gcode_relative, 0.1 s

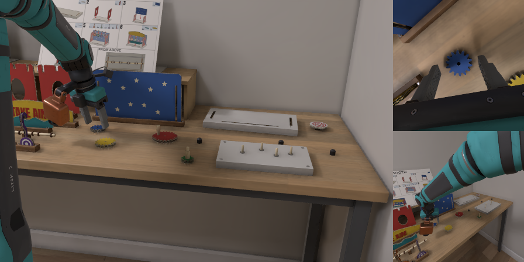R 679 223 809, 25 -5 -97, -21 -98 0, 64. Camera -252 -441 1210, 88 31 -36, 34 -94 2

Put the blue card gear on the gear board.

G91 G1 X0.8 Y-0.5 Z-4.6 A0.0 B0.0 C-1.3 S64.0
